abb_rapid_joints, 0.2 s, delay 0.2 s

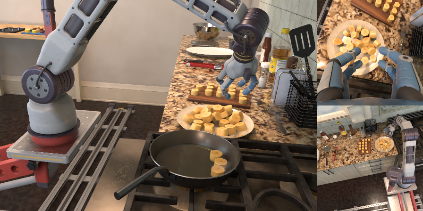R joints 7 31 86 33 71 -40, 891 56 1074, 1 52 -85, 94 28 18, 40, tips 18 -28 147, 18 28 147, -18 28 146, -18 -28 146. Torso joints 397. Base. Camera 742 -868 1398, -10 91 -40, 99 12 3
MoveAbsJ [7.1,30.8,85.8,33.4,70.5,-39.6], vmax, fine, tool0;
g_MoveTo 40.3;
Set_thumb [18.4,-28.4,146.8];
Set_index [18.4,28.0,146.8];
Set_middle [-18.4,28.1,146.4];
Set_ring [-18.4,-28.0,146.4];
Set_torso [397.2];
Set_base [0.0,0.0,0.0];

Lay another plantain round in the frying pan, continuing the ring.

MoveAbsJ [-2.5,35.9,79.0,33.0,68.1,-23.5], vmax, fine, tool0;
g_MoveTo 40.5;
Set_index [18.4,27.7,146.8];
Set_middle [-18.4,27.9,146.4];
Set_ring [-18.4,-28.2,146.3];
